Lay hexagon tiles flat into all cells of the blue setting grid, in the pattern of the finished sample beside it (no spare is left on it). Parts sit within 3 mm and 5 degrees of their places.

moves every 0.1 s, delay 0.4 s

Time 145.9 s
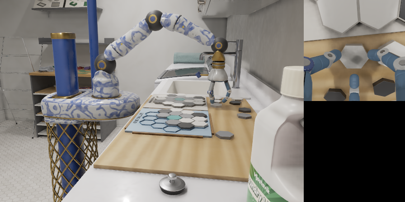C515 R574570542500600500572500570050t500467647i529517647m471516647e503477567

Rt500502499i499499499m502499499
Rt500507497i492495497m508495497
hold
R500500500t500508498i491495497m509495497
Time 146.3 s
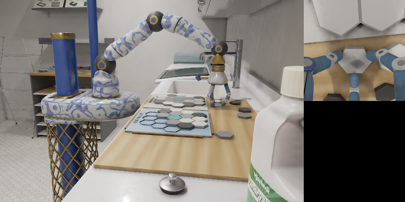C515 R574572542501600500572500570044t500471647i527515647m474515647e503478567

Rt500507498m508495497
hold
Rt500504498i492496497m508496497
Rt500505499i491495497m509495497
Rt500506498i490494496m510494496
Rt500507498i489494496m511494496
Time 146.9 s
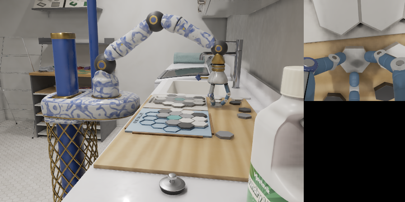C515 R574572542500600500572500570037t500475646i524513646m477513646e503477567

Rt500508497i488493495m513493495
R500501500t500509497i487493495
Rt500510496i485492494m515492493
R500500500
R500498500t500512495i483491492m517491492
R500496500i482490492m518490492
R499493500t500513495i481490491m519489491
R496488496500501500500t500514494i480489490m520489490
R492484489500503500500t500515494i479489490m521488490
R486485479500505500500t500516493i478488489m522488488
R479490469500506501500t500517492i477487488m523487487
R474495461500505501500
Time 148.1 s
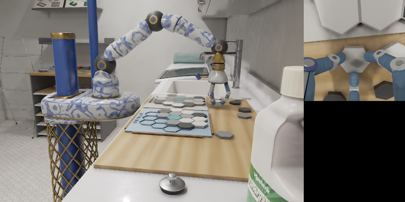C515 R574570542500600500572500570037t500475646i524513646m477513646e502476567

R471498458500505500500t500518492i475486487m525486486
R470499458500506500500t500519491i474486486m526485485
R470500457500506500500
R471500457500505500500
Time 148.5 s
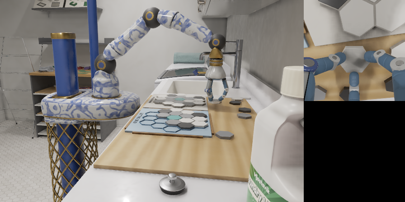C515 R567565531500600500577500564037t500475646i524513646m477513646e497472562

R470500456500505501500
R469500456500505501500e493501484
R470500457500506500500
R471500457499506500500
